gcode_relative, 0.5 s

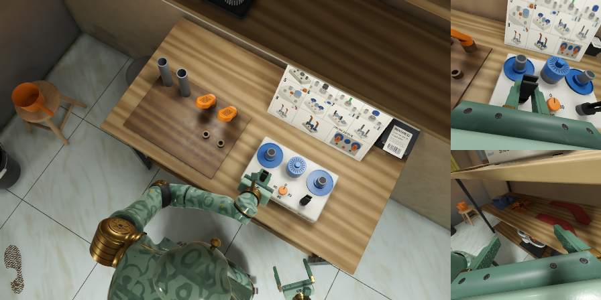R 287 -258 702, 68 63 -37, 70 -71 5, 110. L 498 -4 933, 81 -1 -59, -1 -100 0, 21. Base. Camera 144 -47 2266, 26 15 -95, 51 -86 0

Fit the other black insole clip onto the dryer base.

T2 G91 G1 X0.5 Y0.3 Z-10.2 A0.0 B0.0 C0.0 S0.0
